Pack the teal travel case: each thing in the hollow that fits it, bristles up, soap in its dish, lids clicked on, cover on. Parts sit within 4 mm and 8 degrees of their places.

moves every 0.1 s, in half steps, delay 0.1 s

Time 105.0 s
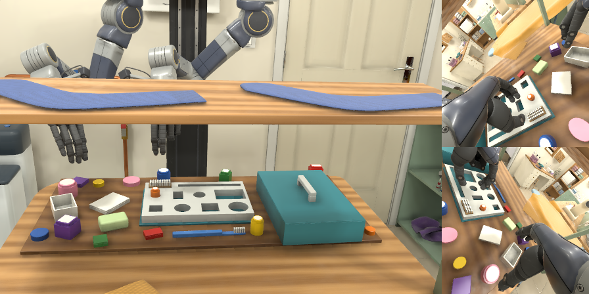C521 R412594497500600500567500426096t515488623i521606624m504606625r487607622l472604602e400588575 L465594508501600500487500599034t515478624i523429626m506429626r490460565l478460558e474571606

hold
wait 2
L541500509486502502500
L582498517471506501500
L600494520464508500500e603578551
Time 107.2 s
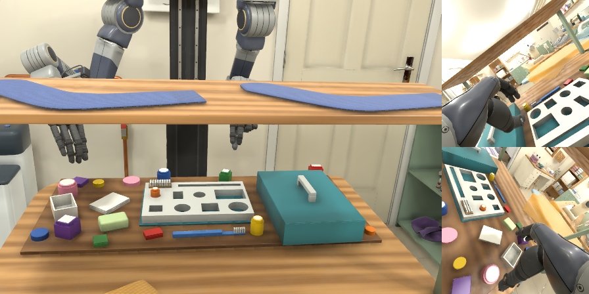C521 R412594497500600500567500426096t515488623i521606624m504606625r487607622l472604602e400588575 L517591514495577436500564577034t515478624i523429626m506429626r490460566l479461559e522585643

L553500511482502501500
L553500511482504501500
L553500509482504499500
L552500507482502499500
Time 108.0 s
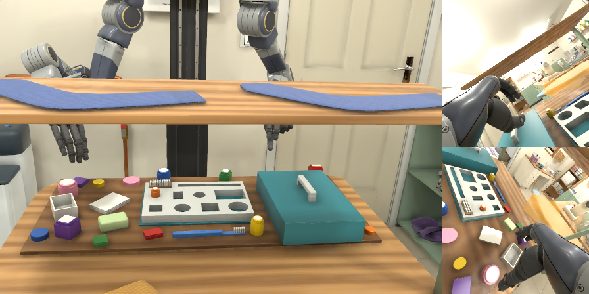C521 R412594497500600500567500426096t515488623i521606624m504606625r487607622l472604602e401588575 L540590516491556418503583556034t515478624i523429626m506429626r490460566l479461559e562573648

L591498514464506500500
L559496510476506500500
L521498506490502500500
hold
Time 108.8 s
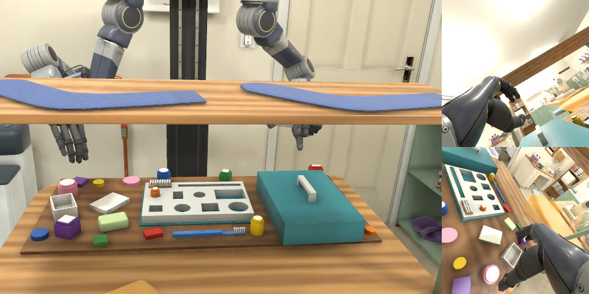C521 R412594497500600500567500426096t515488623i521606624m504606625r487607622l472604602e400588575 L558589518486534407505594534034t515478624i523429626m506429626r490460566l479461559e576566643

L498500502
L498500502
hold
hold
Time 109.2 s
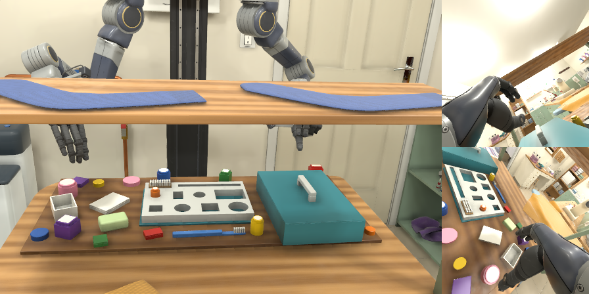C521 R412594497500600500567500426096t515488623i521606624m504606625r487607622l472604602e400588575 L558590518486534407505594534034t515478624i523429626m506429626r490460566l479461559e576566643

L504500501515504495500
L507500497528508491500
L507498497532508489500
L508498499534508490500
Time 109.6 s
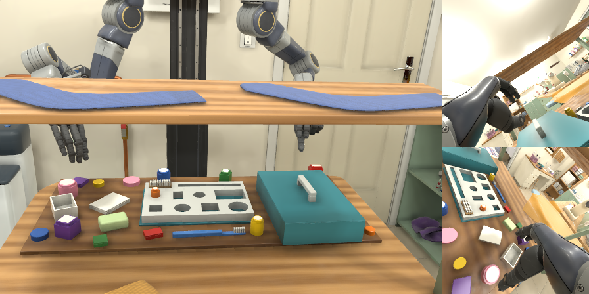C521 R412594497500600500567500426096t515488623i521606624m504606625r487607622l472604602e400588575 L559590518485547413510588546034t515478624i523429626m506429626r490460566l479461559e579562644

L506498499535510488500e544442490
L507498497532508489500e537450484
L505500497526506492500e527464486
L502500500517506493500e516480491
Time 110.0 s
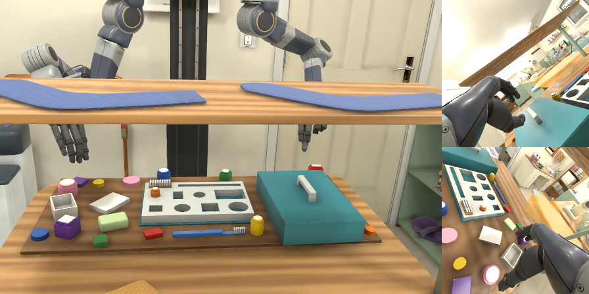C521 R412594497500600500567500426096t515488623i521606624m504606625r487607622l472604602e400588575 L560591517484569429520573566034t515478624i523429626m506429626r490460566l479461559e589550642

L502498500513504494500e505494497
L502498500513504494500e500502498
L502498500515504497500e501502496
L502498500513502496500e503502494
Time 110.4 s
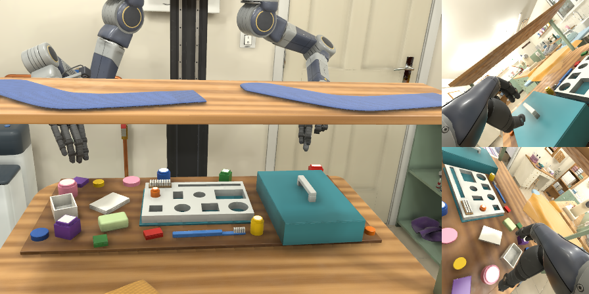C521 R412594497500600500567500426096t515488623i521606624m504606625r487607622l472604602e401588575 L561592517485577438526564572034t515478624i523429626m506429626r490460566l479461559e591547640

L502498498511502496500e503502492
L502500498513504496500e501506492
L502500500513504496500e502506490
L502500500515504497500e504506489
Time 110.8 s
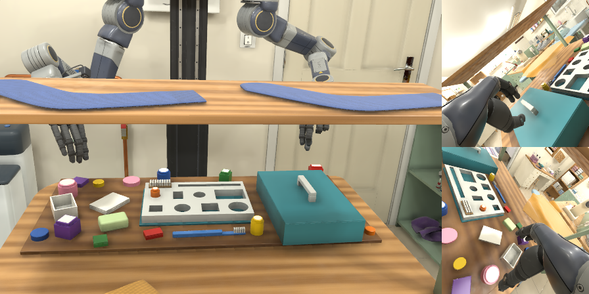C521 R412594497500600500567500426096t515488623i521606624m504606625r487607622l472604602e400588575 L562592517486583446530556578034t515478624i523429626m506429626r490460566l479461559e591548639

L502500498523506494500e512502476
L505502497530508489500e519498463
L509504495535508488500e520498453
L509504495535506488500e520502447
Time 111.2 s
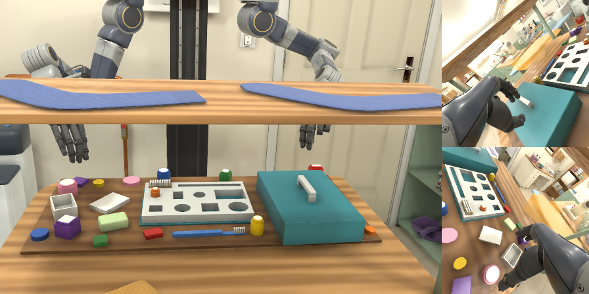C521 R412594497500600500567500426096t515488623i521606624m504606625r487607622l472604602e400588575 L563593517489592463537538585034t515478624i523429626m506429626r490460566l479461559e593549634

L507502495535506488500e519504440
L505502495534508490500e517502436
L505502495532510489500e514502431
L505502497530508489500e509504435
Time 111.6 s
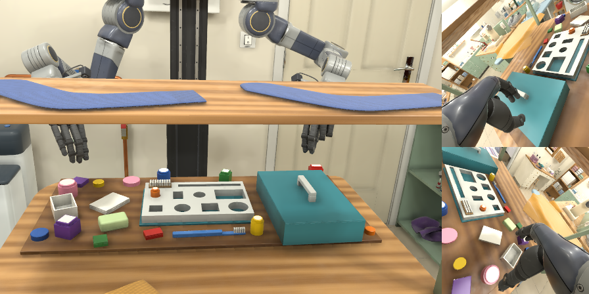C521 R412594497500600500567500426096t515488623i521606624m504606625r487607622l472604602e400588575 L565594516496599489544512589034t515478624i523429626m506429626r490460566l479461559e597549621

L500500498517504493500
hold
L499498504
L499498504500500500500
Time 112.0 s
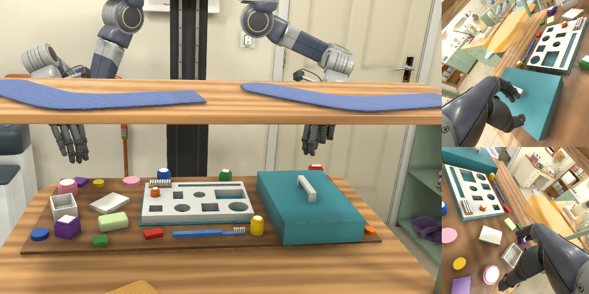C521 R412594497500600500567500426096t515488623i521606624m504606625r487607622l472604602e400588575 L566594516500600500547500588034t515478624i523429626m506429626r490460566l479461559e598550613

hold
L496500501500502500500
L494498499496504501500
L489496496493506503500
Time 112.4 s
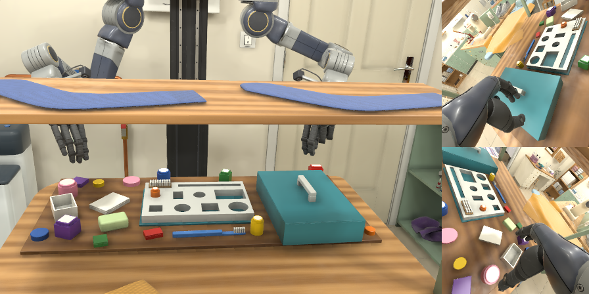C521 R412594497500600500567500426096t515488623i521606624m504606625r487607622l472604602e400588575 L565594516500600500548500588034t515478624i523429626m506429626r490460566l479461559e598549613

L483494495489508502500
L477494492487512502500
L471492489483514503500e496508499
L468488484479516504500e496506499
